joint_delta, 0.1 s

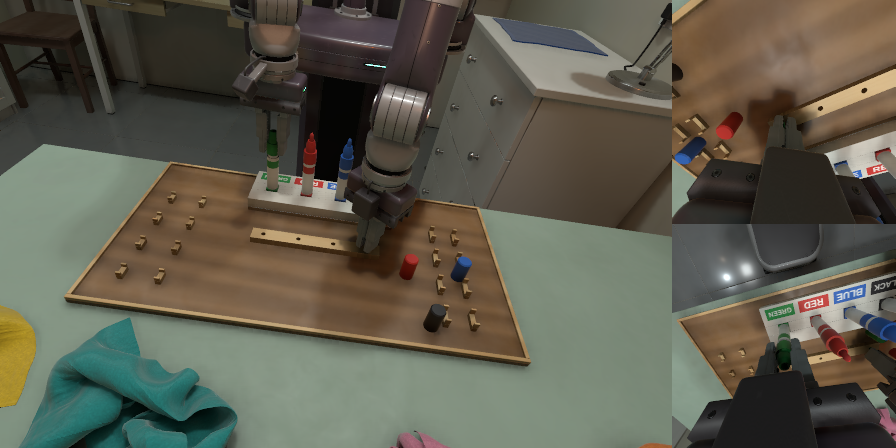R joints -18 20 29 108 0 24 -160, 376 -84 129, -1 0 -100, 3 100 0, 21. L joints -11 42 32 76 1 30 -24, 486 103 44, 0 -1 -100, -56 -83 1, 5. Torso joints 717. Base. Camera 941 51 465, -75 -1 -66, -12 99 12

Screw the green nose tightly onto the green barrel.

R498502502498496496735479 L500500500500500501500495 B500500500
